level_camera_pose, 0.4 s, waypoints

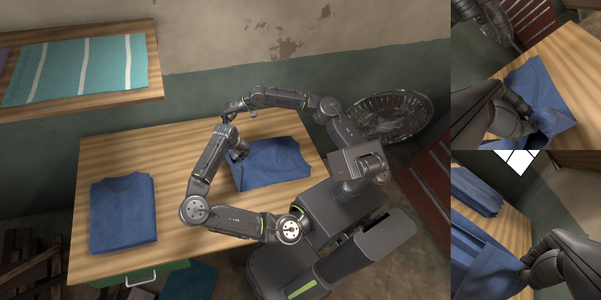R 27 941 828, -17 99 0, -99 -17 2, 0, tips 13 31 105, 18 44 106, 5 43 107, -10 38 102, -23 40 92. L 80 942 621, -15 98 -8, -87 -17 -46, 1, tips 13 -29 105, 19 -43 106, 2 -42 105, -10 -40 103, -23 -40 92. Base. Camera 1202, 2 82 58, 100 -2 0
R507735457483599500401483502000t500500500i500500500m500500500r500500500l500500500 L520736405485598492413483454001t500500500i500500500m500500500r500500500l500500500 B500500500

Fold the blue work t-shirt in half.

R499735453483599500401483499000t504533482i497478489m500487493 L514736402484598491414482452000t504466482i497518491m502508495r501504498 B496490485
